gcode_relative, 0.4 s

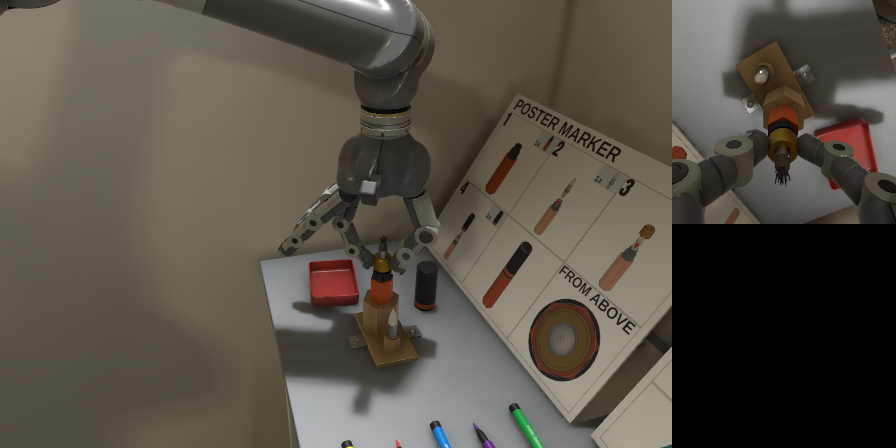R 707 51 128, 0 0 -100, -79 61 0, 19, tips 0 -23 176, 30 123 159, 0 19 178, -30 123 158. Camera 453 -491 519, 29 82 -50, 94 -34 -2

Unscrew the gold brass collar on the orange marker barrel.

G91 G1 X-0.7 Y-0.4 Z0.5 A0.0 B0.1 C44.0 S3.1
M100 (thumb) 0.0 8.5 -4.3
M100 (index) 0.0 -8.9 6.9
M100 (middle) 0.0 -9.9 -6.4
M100 (ring) 0.0 -8.7 6.7
